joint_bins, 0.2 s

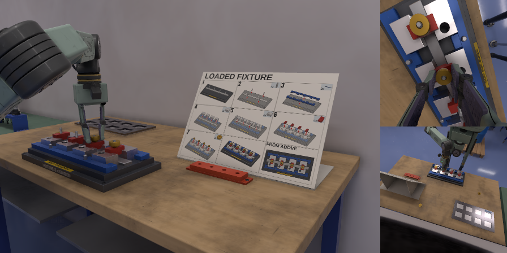R joints 88 113 -63 133 -55 93 160, 515 -63 959, 0 0 -100, -95 32 0, 28. Torso joints 595. Base. Camera 82 -832 1164, 72 66 -22, 67 -74 -2

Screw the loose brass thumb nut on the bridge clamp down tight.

128 127 128 128 128 129 126 0 128 128 128 128
